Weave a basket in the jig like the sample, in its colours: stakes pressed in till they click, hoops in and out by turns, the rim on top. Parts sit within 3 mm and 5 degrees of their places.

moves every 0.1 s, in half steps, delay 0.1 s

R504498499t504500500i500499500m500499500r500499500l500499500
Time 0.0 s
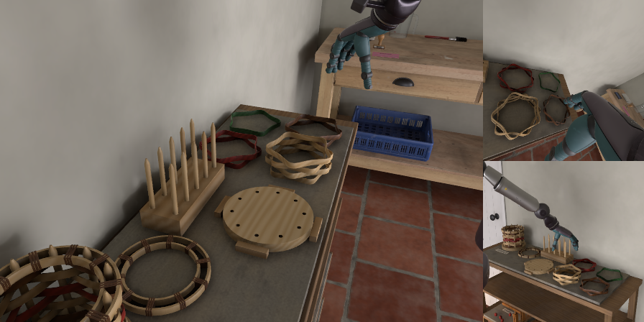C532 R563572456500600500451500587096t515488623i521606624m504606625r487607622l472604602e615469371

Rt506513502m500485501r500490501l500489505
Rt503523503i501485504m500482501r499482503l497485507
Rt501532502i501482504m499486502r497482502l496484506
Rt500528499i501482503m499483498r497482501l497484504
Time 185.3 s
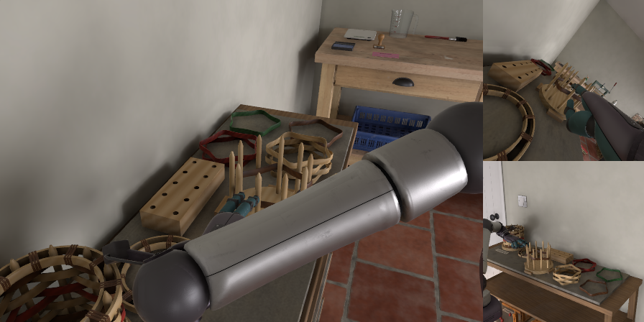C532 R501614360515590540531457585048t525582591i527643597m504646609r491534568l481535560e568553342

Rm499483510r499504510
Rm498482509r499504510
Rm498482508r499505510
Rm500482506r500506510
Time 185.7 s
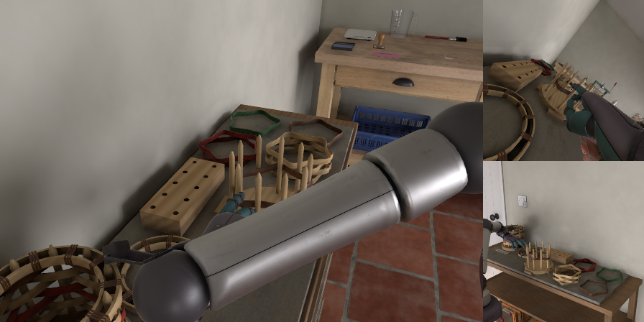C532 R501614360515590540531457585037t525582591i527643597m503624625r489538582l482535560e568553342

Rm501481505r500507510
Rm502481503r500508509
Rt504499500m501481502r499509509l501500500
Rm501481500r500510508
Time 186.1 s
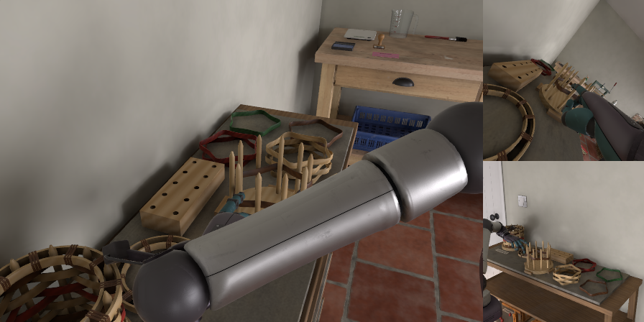C532 R501614360515590540531457585023t526582591i527643597m504596632r489548596l482535560e568553342

Rt505500500m500481499r499511508
Rt505500499m500482498r500512507l501501500
Rt505500499m500482496r499512506
Rt506499500m501482495r499513505l501501500
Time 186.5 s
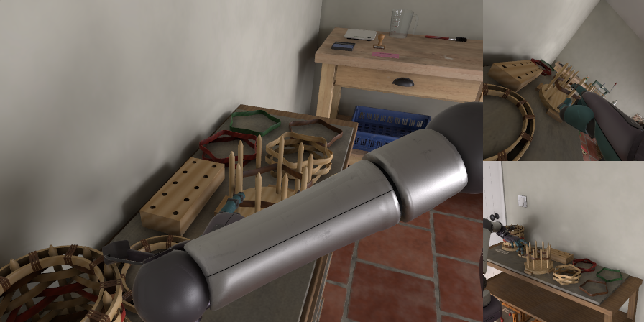C532 R501614360515590540531457585013t532581591i527643597m504575632r488560606l484536560e568553342

Rt505500499m501483494r499514504l501500500
Rt505500499m501484493r499514504
Rt504500498m500484491r499515502
Rt504500498m500485490r499515501l501501500
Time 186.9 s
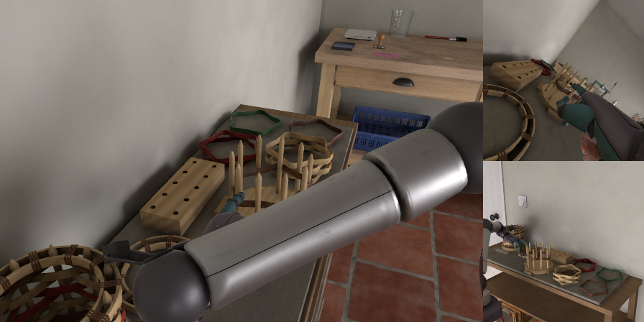C532 R501614360515590540531457585002t539581590i527643597m505552624r487578612l485536560e568553342

Rt504501498m501486489r499515500
Rt504501498m501488489r499516499
Rt504501498m500492491r499516498
Rt504501498m500495493r499516497
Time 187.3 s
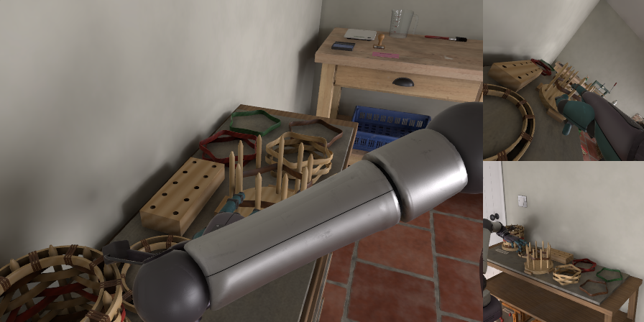C532 R501614360515590540531457585000t544582587i527643597m506533611r486597613l485536560e568553342

Rt504501497m500498494r499513497
Rt504501497m500499495r500510498
Rt503501497m500499495r500507499
Rt503501498m500499495r500506499
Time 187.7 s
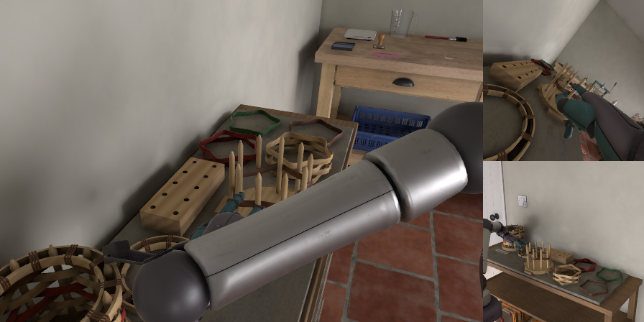C532 R501614360515590540531457585000t549583584i527643597m506528602r484616610l485536560e568553342

Rt503501498m500500495r500506499
Rt503501497m500500495r499505499
Rm500500495r499505499
Rt501501498m500500495r499505499
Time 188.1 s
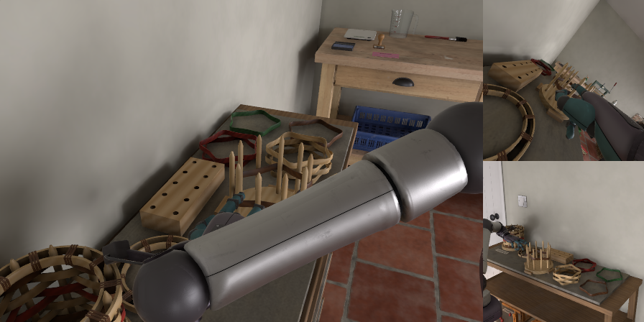C532 R501614360515590540531457585000t553585580i527643597m506528594r484624609l485536560e568553342

Rm500501495r500505499
Rm500501495r500505498
Rm500501495r500505498
Rt500499501m500501495r500505497
R505496507m500501495r500505497
R510492515m500502495r500505497
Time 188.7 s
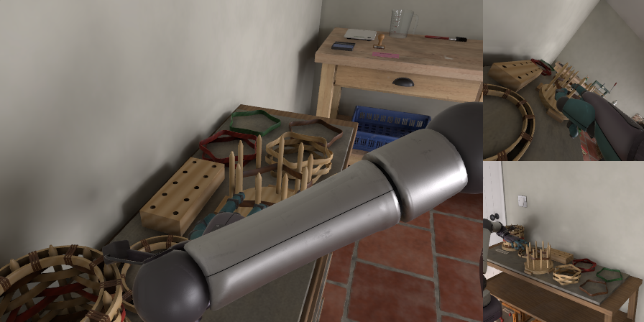C532 R501614360515590540531457585000t554585579i527643597m506529585r483634605l485536560e568553342

R513490520t499500500m500502495
R513490520m500502495r499504498
R510492517m500502495r499504497
Rm500502496r499504497
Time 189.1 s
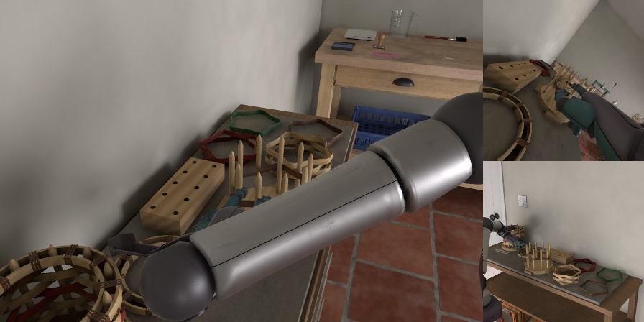C532 R503613363515590540531457585000t553585580i527643597m506532578r483639602l485536560e569550343

Rm500503496r500504496
Rm500503496
hold
Rm500501498
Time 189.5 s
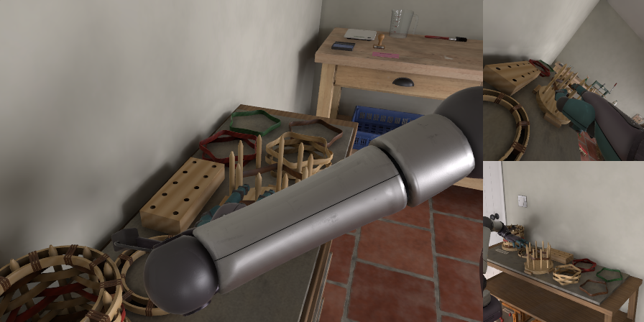C532 R503612364515590540531457585000t553585580i527643597m506535572r483644598l485536560e570549343

R504500503
R510506513
R516514526
R521522536500498500500e505484520
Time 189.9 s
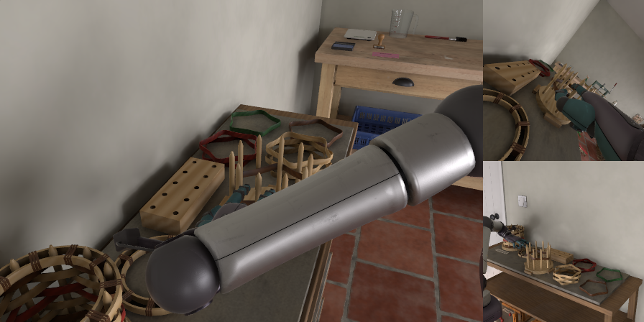C532 R504613365515590540531457585000t553585580i527643597m506536570r483645597l485536560e570549344

R521524536
R516524526
R510520515
R505514507
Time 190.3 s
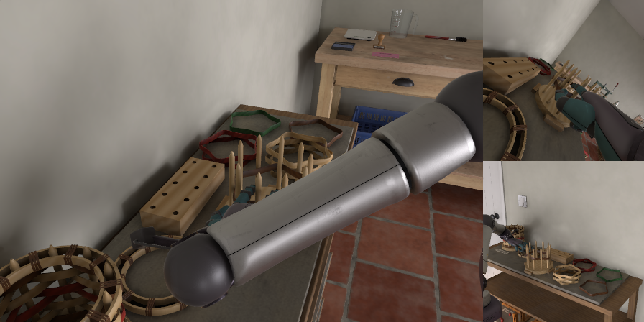C532 R507617370514590540530457585000t553585580i527643597m506536570r483645597l485536560e571546347

R504506503
hold
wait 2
R502500500
R502504500
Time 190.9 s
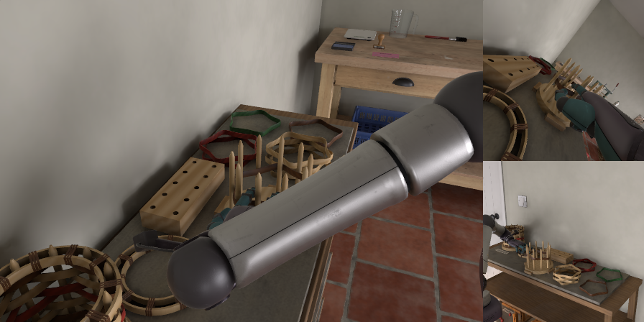C532 R507619371515590540530457585000t553585580i527643597m506536570r483645597l485536560e571546347

R500508500
R500510500
R500512502
R500512502
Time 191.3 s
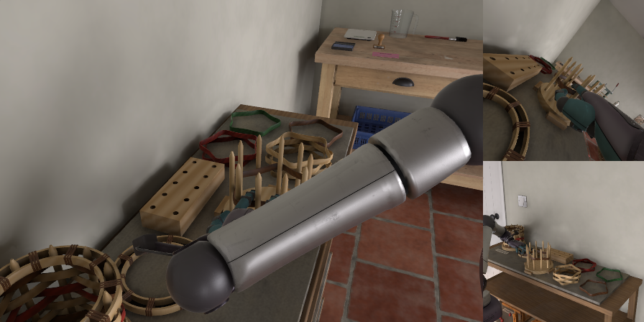C532 R507620371515590541530457585000t553585580i527643597m506536570r483646596l485536560e570547347

R500512500r500498503
R500512500r500495506
R500512500500500502500r500492510
Ri500498501r500490512
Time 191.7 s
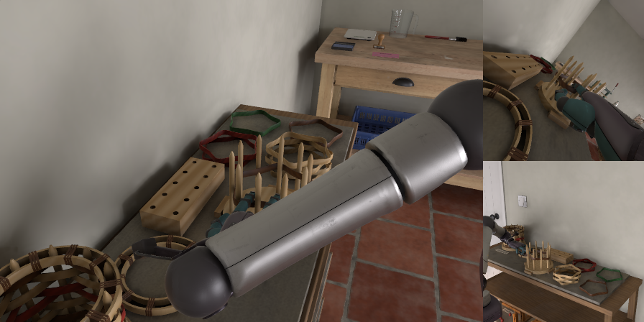C532 R506622371515590541530456585000t553585580i527644596m506536570r482648593l485536560e570548346

Ri500498502r501488513
Ri500498502
Ri500500501
Ri500501499r502490510
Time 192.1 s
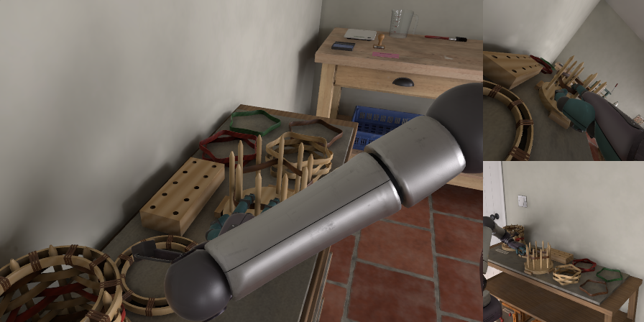C532 R506622371515589542530455584000t553585580i527642598m506536570r482644599l485536560e569549346

Rr502492507
Rr502494506
Rr502497503
R502504500498500500500r501500501
Rr500501499
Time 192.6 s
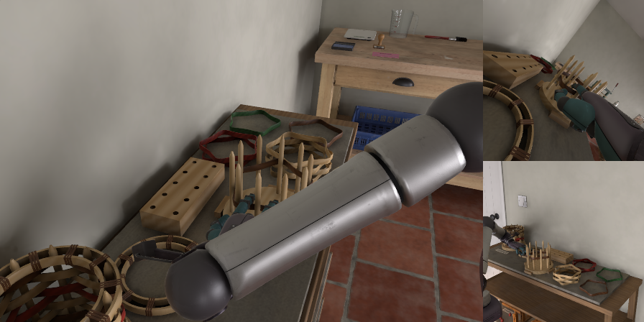C532 R506623371515590542530456585000t553585580i527643597m506536570r483643599l485536560e569549346

Rr499501499
Rt500500499r499500500
Rt500500499r499499501e506500481
Rt501500500r499497503e513504458
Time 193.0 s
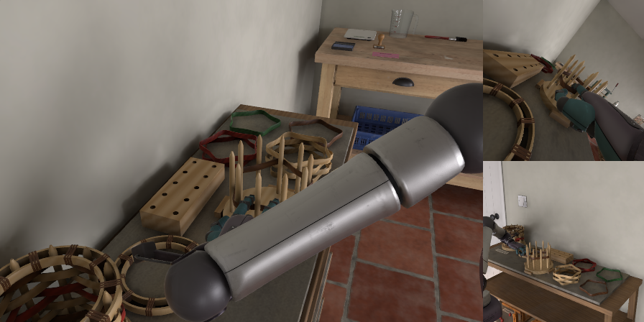C532 R506623371515590541530456585000t553585579i527643596m506536570r482646596l485536560e569549345

Ri500500501r500496504e516508441
Rt500500501r501495505e520514435
Rr501495506e520518435
Ri500500499e518522435
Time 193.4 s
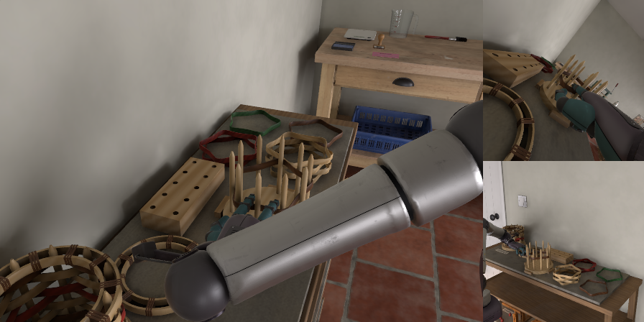C532 R506623371515590541530456585000t553585580i527644596m506536570r482644598l485536560e571550338

Ri500504494r501496505e518528435
Rr501497504e518534437
Ri500505493r501497503e516538439
Rr501497503e516542441
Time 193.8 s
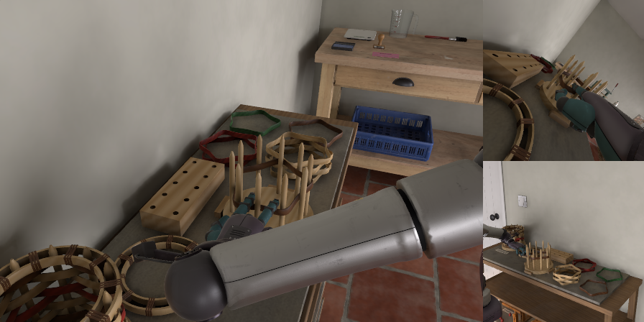C532 R506623371515590542530456585000t553585580i527646594m506536570r483645597l485536560e575556324

Ri500501499e515546444
Ri500498502r500497503e513552446
Ri500498503e513558448
Ri500497504r499498503e512562452
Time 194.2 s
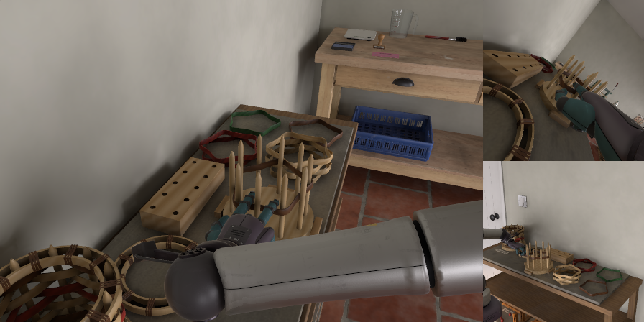C532 R506623371515590541530456585000t553585580i527646593m506536570r483644598l485536560e577562317

Ri500497503r499498502e510568456
Ri500498502e507570463
Re506574467
Re504576471
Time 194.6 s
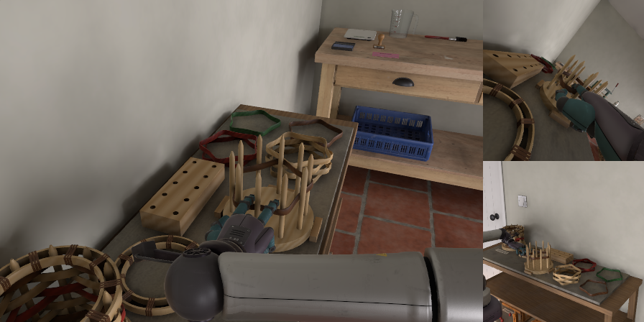C532 R506623371515590541530456585000t553585580i527643597m506536570r482645597l485536560e579573309

Rr501498503e501578478
Re498580484
Rr502498503e497580490
Re495584495
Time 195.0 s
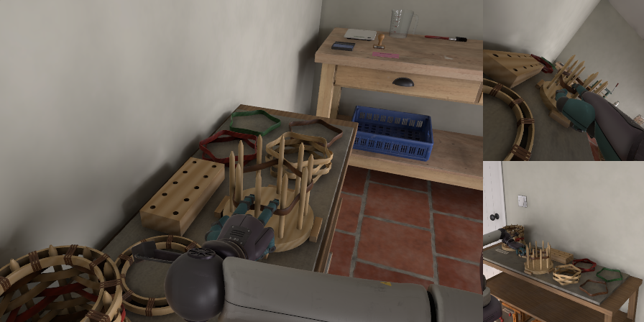C532 R506623371515590541530456585000t553585580i527644596m506536570r482645597l485536560e579586305

Rr501497504
Rr500496505
Rr499496504
Rr498501499
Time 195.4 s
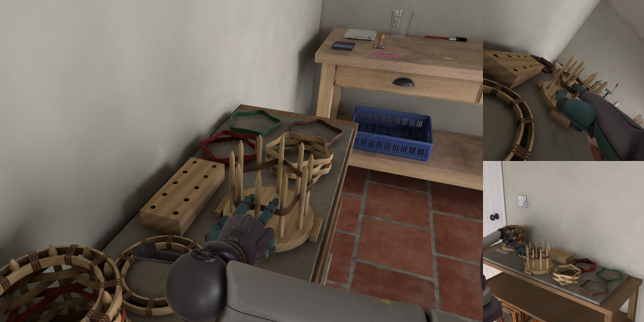C532 R506623370515590542530456585000t553585580i527644596m506536570r483646596l485536560e579596304

Rr498503495
R504486501r498503495
R504458501i500499501r499504493
R504428503
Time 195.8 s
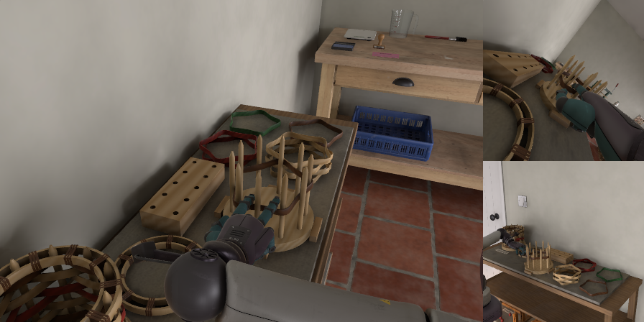C532 R506622370515590541530456585000t553585580i527644596m506536570r481648594l485536560e579596304

R503404504r501503496
R509402505498496500500r501500500
R517412506498490500500r501498503e496548501
R527434507496478501500r501496505
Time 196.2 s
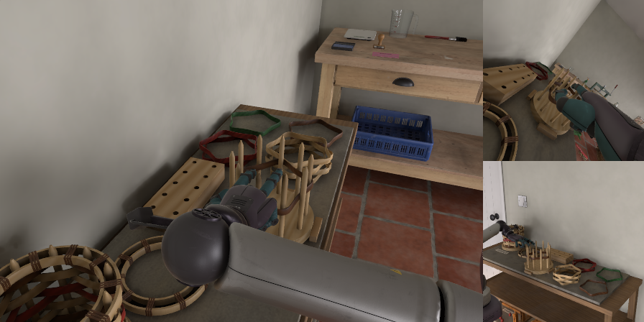C532 R507605371514590540528457586000t553585580i527643597m506536570r482649592l485536560e579589305

R537458505496466501500r501496505
R545470506494456501500
R552478509494454501500r500499501
R552482513492454501500
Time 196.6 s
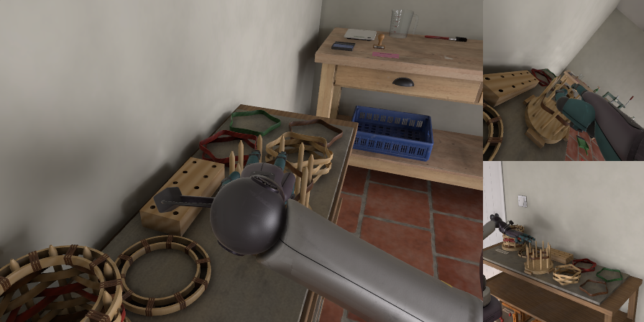C532 R513599372505592539508460591000t553585580i527643597m506536570r483645597l485536560e589595296

R552484513492454499500
R552484513492454499500
R552484511494452501500
R550486514494454501500
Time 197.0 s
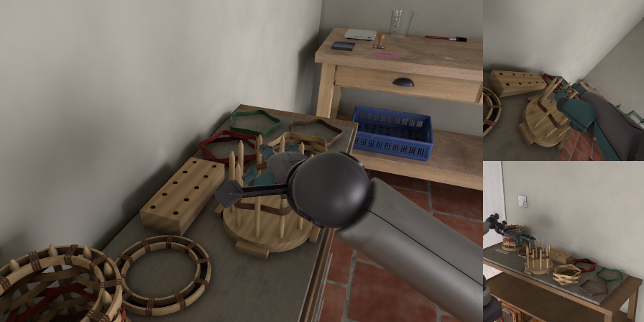C532 R520597374496594535485465592000t553585580i527643597m506536570r482645597l485536560e600591290

R548486516494454501500e522562487
R547488518494454501500e503578494
R541490521496452501500e511544492
R541490521496450501500e541462489
